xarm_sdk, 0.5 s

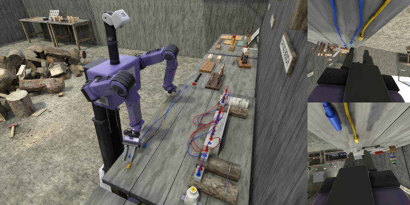R 340 -338 63, 17 -77 -61, 98 21 0, 32. L 247 503 63, -10 78 -62, -99 -13 0, 31. Base. Camera 821 -894 883, -41 74 -53, 88 47 -2
right.set_servo_cartesian([339.5, -337.8, 63.1, -179.9, 52.1, 102.3])
right.set_gripper_position(287)
left.set_servo_cartesian([246.8, 503.3, 62.6, -179.7, 51.9, -82.2])
left.set_gripper_position(282)
base.move(0.0, 0.0, 0.0)

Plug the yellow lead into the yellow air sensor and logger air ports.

right.set_servo_cartesian([339.7, -336.9, 20.5, -180.0, 52.1, 101.3])
right.set_gripper_position(206)
left.set_servo_cartesian([245.3, 502.2, 19.1, -179.6, 51.9, -83.0])
left.set_gripper_position(201)
